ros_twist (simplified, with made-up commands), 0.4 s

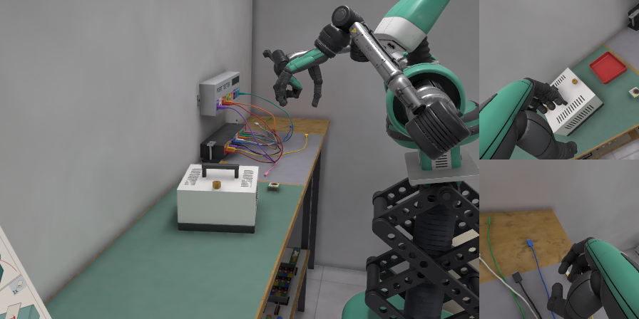R 540 -436 164, 30 -24 -92, -64 -77 0, 6, tips 18 32 106, 18 62 108, 6 43 74, -10 41 66, -21 39 60. L 373 331 308, 0 0 -100, -100 0 0, 61, tips 15 -9 125, 21 -85 126, 4 -85 125, -12 -86 122, -27 -87 110. Base. Camera 210 1541 538, 24 -92 -30, -97 -26 1

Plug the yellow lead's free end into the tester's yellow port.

right_twist: {linear: {x: -0.087, y: -0.036, z: -0.109}, angular: {x: 0.10, y: 0.09, z: -0.66}}
right_gripper: {position: 0.007}
right_thumb: {thumb_x: 0.000, thumb_y: 0.000, thumb_z: 0.000}
right_index: {index_x: 0.000, index_y: 0.000, index_z: 0.000}
right_middle: {middle_x: 0.000, middle_y: 0.000, middle_z: 0.000}
right_ring: {ring_x: 0.000, ring_y: 0.000, ring_z: 0.000}
right_little: {little_x: 0.000, little_y: 0.000, little_z: 0.000}
left_twist: {linear: {x: 0.000, y: 0.000, z: 0.000}, angular: {x: 0.00, y: 0.00, z: 0.00}}
left_gripper: {position: 0.061}
left_thumb: {thumb_x: 0.000, thumb_y: 0.000, thumb_z: 0.000}
left_index: {index_x: 0.000, index_y: 0.000, index_z: 0.000}
left_middle: {middle_x: 0.000, middle_y: 0.000, middle_z: 0.000}
left_ring: {ring_x: 0.000, ring_y: 0.000, ring_z: 0.000}
left_little: {little_x: 0.000, little_y: 0.000, little_z: 0.000}
cmd_vel: {linear: {x: 0.000, y: 0.000}, angular: {z: 0.000}}
